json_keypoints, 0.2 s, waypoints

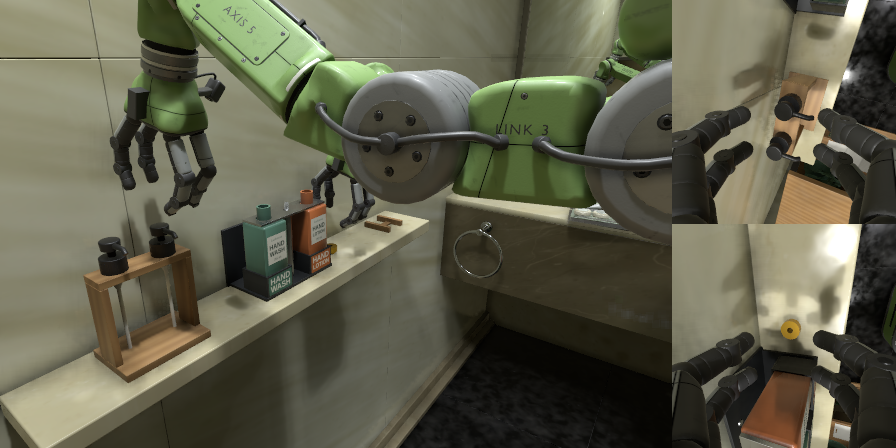R 594 -146 96, 30 3 -95, -95 0 -30, 51, tips 18 -34 147, 18 34 147, -18 34 146, -18 -34 147. L 586 233 232, 31 2 -95, -94 -15 -31, 59, tips 18 37 146, 18 -38 147, -18 -37 147, -18 37 146. Base. Camera 67 532 386, 58 -74 -35, -79 -61 -1
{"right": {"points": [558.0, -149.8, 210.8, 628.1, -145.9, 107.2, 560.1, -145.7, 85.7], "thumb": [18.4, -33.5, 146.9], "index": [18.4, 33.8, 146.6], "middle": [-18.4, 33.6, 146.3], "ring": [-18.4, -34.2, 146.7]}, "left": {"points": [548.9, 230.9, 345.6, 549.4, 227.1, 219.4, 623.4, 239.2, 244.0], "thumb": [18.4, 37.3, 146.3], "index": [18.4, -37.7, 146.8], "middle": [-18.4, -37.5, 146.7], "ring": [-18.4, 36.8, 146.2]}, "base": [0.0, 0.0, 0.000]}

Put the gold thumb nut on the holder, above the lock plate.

{"right": {"points": [581.2, -146.3, 191.3, 628.1, -144.0, 78.2, 579.3, -144.1, 68.8], "thumb": [18.4, -21.5, 146.9], "index": [18.4, 21.8, 146.7], "middle": [-18.4, 21.6, 146.3], "ring": [-18.4, -22.2, 146.7]}, "left": {"points": [548.9, 230.9, 345.7, 549.5, 227.1, 219.5, 623.3, 239.2, 244.0], "thumb": [18.4, 36.9, 146.3], "index": [18.4, -38.0, 146.8], "middle": [-18.4, -38.0, 146.7], "ring": [-18.4, 36.8, 146.3]}, "base": [0.1, 0.0, 0.000]}
